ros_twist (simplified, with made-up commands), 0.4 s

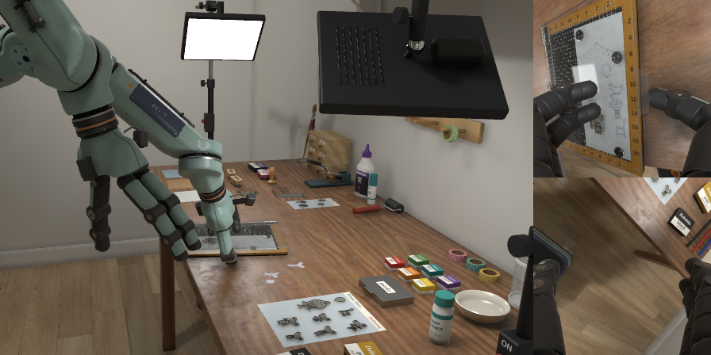R 469 -310 205, 29 -5 -96, 61 -76 22, 152, tips 0 -92 177, 15 91 178, -15 91 178. L 710 46 29, 35 40 -85, -17 -86 -47, 56, tips 0 40 165, 15 -38 166, -15 -38 166. Camera 404 -1085 529, 31 91 -28, 95 -32 3

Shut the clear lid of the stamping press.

right_twist: {linear: {x: 0.000, y: 0.000, z: 0.000}, angular: {x: 0.00, y: 0.00, z: 0.00}}
right_gripper: {position: 0.152}
right_thumb: {thumb_x: 0.000, thumb_y: 0.000, thumb_z: 0.000}
right_index: {index_x: 0.000, index_y: 0.000, index_z: 0.000}
right_middle: {middle_x: 0.000, middle_y: 0.000, middle_z: 0.000}
left_twist: {linear: {x: -0.007, y: -0.031, z: 0.001}, angular: {x: 0.00, y: 0.00, z: 0.00}}
left_gripper: {position: 0.055}
left_thumb: {thumb_x: 0.000, thumb_y: 0.000, thumb_z: 0.000}
left_index: {index_x: 0.000, index_y: 0.000, index_z: 0.000}
left_middle: {middle_x: 0.000, middle_y: 0.000, middle_z: 0.000}
